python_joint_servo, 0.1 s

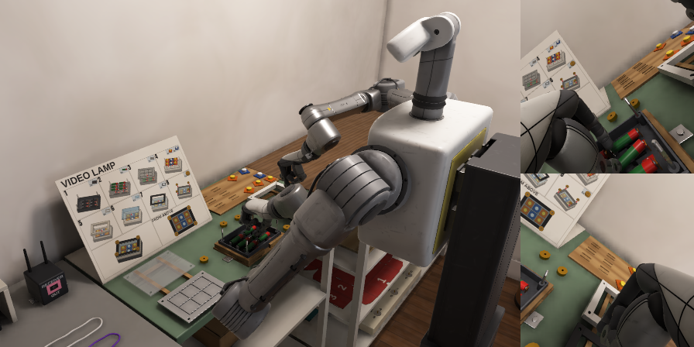R joints 60 61 -65 129 -138 82 -98, 505 -169 118, 0 0 -100, 100 0 0, 0, tips 22 47 87, 19 51 134, 7 47 80, -11 43 71. L joints 28 21 -70 120 -19 -96 76, 508 8 46, 27 0 -96, -96 0 -27, 6, tips 16 -36 134, 17 -69 137, 7 -47 80, -11 -43 72. Torso joints 796. Base. Camera -246 914 830, 56 -70 -45, -78 -63 1
right.servo_j([1.042, 1.069, -1.131, 2.258, -2.412, 1.436, -1.712])
right.gripper.move(0.000)
right.move_thumb(0.022, 0.047, 0.087)
right.move_index(0.019, 0.051, 0.134)
right.move_middle(0.007, 0.047, 0.080)
right.move_ring(-0.011, 0.043, 0.071)
left.servo_j([0.484, 0.368, -1.218, 2.090, -0.335, -1.675, 1.327])
left.gripper.move(0.006)
left.move_thumb(0.016, -0.036, 0.134)
left.move_index(0.017, -0.069, 0.137)
left.move_middle(0.007, -0.047, 0.080)
left.move_ring(-0.011, -0.043, 0.072)
torso.move(0.796)
base.move(0.000, 0.000, 0.000)

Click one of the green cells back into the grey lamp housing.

right.move_thumb(0.023, 0.047, 0.086)
right.move_index(0.018, 0.052, 0.134)
right.move_middle(0.006, 0.047, 0.081)
left.servo_j([0.476, 0.372, -1.228, 2.076, -0.360, -1.653, 1.340])
left.gripper.move(0.005)
left.move_index(0.017, -0.068, 0.137)
left.move_ring(-0.011, -0.043, 0.071)
